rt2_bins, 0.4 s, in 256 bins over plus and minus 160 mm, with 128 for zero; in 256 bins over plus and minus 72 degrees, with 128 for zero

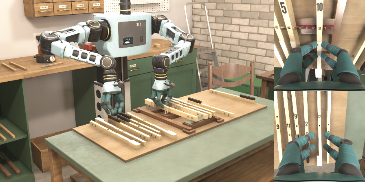R 436 -366 106, 31 -12 -94, 1 -99 13, 22, tips 19 -19 131, 19 19 131, -19 19 131, -19 -19 131. L 439 -74 74, 0 3 -100, 1 -100 -3, 5, tips 19 11 130, 19 -11 130, -19 -11 130, -19 11 130. Base. Camera 1696 -1213 652, -76 59 -29, 62 78 -2

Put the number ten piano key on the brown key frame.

0 128 128 128 128 128 128 205 128 128 128 128 128 128 128 128 128 128 128 128 128 129 127 128 128 128 255 128 128 129 128 128 128 128 128 127 128 128 128 128 128 128
